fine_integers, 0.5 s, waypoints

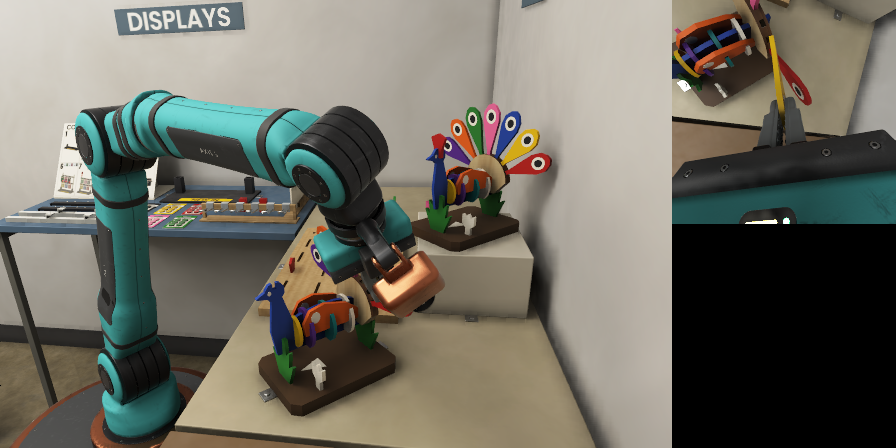R 517 -532 1045, 31 32 -90, 94 1 33, 5. Camera 332 -1068 1351, 22 91 -35, 97 -24 -4
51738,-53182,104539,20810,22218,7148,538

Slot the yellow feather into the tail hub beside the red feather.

51452,-53374,103250,20905,22408,7249,0
